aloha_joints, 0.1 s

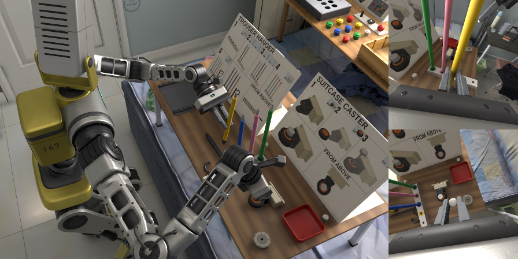R joints 32 80 -11 110 -103 88 26, 444 -433 525, 47 -3 -88, -7 -100 0, 19. L joints 52 12 -51 92 72 -55 155, 483 -133 472, 18 -87 -46, -98 -18 -3, 13. Torso joints 338. Base. Camera 30 -881 1455, 26 60 -76, 91 -40 0
[0.911, 0.202, -0.897, 1.597, 1.261, -0.965, 2.704, 0.12, 0.565, 1.396, -0.188, 1.924, -1.805, 1.542, 0.449, 0.17, 0.338, 0.000, 0.000, 0.000]

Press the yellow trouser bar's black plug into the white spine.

[0.845, 0.146, -0.893, 1.586, 1.246, -0.862, 2.674, 0.00, 0.565, 1.396, -0.188, 1.925, -1.804, 1.542, 0.449, 0.00, 0.338, 0.000, 0.000, 0.000]
